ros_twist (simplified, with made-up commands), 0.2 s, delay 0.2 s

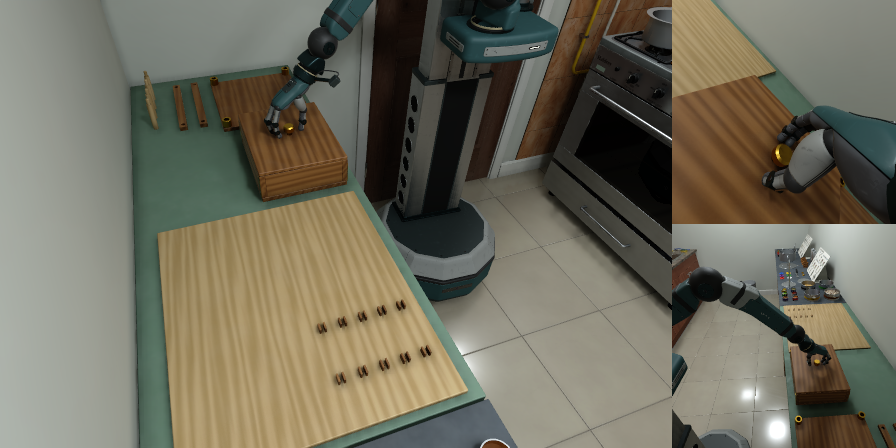R 223 -656 109, 2 1 -100, 19 -98 -1, 52, tips 15 13 124, 24 79 126, 6 81 125. Base. Camera 1267 -816 767, -69 19 -70, 26 96 1

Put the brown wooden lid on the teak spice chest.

twist: {linear: {x: -0.004, y: 0.005, z: 0.066}, angular: {x: 0.00, y: 0.00, z: 0.00}}
gripper: {position: 0.050}
thumb: {thumb_x: 0.001, thumb_y: -0.009, thumb_z: 0.000}
index: {index_x: 0.000, index_y: 0.005, index_z: -0.005}
middle: {middle_x: 0.005, middle_y: 0.006, middle_z: 0.000}
cmd_vel: {linear: {x: 0.000, y: 0.000}, angular: {z: 0.00}}
